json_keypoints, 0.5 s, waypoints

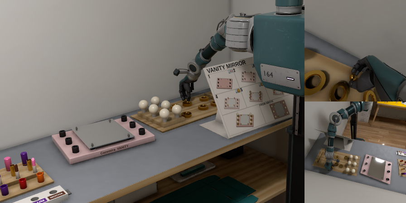R -198 -783 23, 0 1 -100, -22 -98 -1, 21, tips 15 26 125, 23 63 125, 6 61 126, -10 41 66, -21 40 59. Base. Camera 1013 718 677, -53 -79 -32, -82 57 -7
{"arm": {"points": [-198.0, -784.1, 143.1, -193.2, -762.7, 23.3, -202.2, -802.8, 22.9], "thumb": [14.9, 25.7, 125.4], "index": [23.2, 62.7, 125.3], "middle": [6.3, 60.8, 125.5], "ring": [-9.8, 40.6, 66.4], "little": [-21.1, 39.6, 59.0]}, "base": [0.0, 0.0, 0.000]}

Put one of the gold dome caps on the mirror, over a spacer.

{"arm": {"points": [-197.9, -784.4, 140.0, -195.6, -773.5, 20.1, -200.2, -794.1, 20.0], "thumb": [14.9, 33.3, 124.0], "index": [23.3, 55.2, 125.3], "middle": [6.4, 56.8, 124.6], "ring": [-9.8, 40.8, 66.1], "little": [-20.9, 39.6, 59.0]}, "base": [0.1, -0.1, 0.000]}
